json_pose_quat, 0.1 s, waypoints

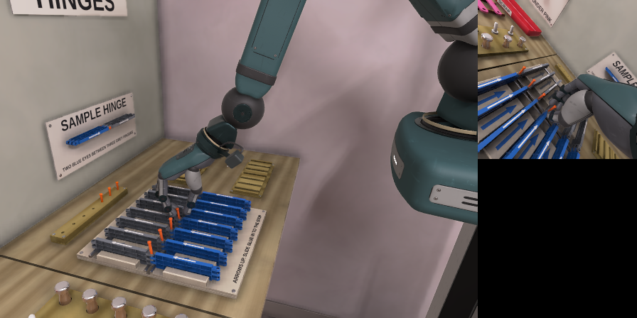R 517 194 61, 0 0 -100, 93 36 0, 10, tips 15 34 124, 25 60 125, 7 59 125. Base. Camera 215 647 414, 34 -85 -41, -92 -39 4
{"arm": {"position": [0.517, 0.194, 0.061], "rotation": [0.001, 0.565, 0.825, 0.002], "gripper": 0.010, "thumb": [0.015, 0.034, 0.124], "index": [0.025, 0.060, 0.125], "middle": [0.007, 0.059, 0.125]}, "base": [0.000, 0.000, 0.000]}

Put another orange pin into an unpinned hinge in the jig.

{"arm": {"rotation": [0.002, 0.566, 0.824, 0.000], "gripper": 0.015, "thumb": [0.015, 0.032, 0.124], "index": [0.024, 0.062, 0.125], "middle": [0.007, 0.062, 0.125]}}
